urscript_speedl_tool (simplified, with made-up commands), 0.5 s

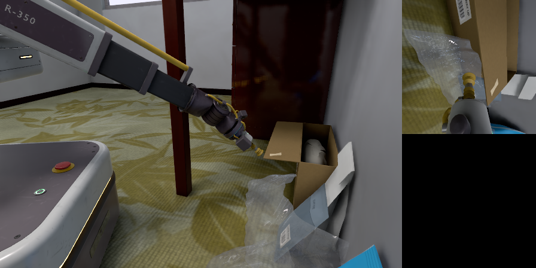R 175 333 678, 72 69 -5, 66 -72 -22, 40. Camera 526, -1 36 93, 100 3 0

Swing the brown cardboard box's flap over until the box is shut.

speedl(in_tool([-0.008, 0.009, 0.032, -0.01, 0.00, 0.00]), a=5)
rq_move(0)
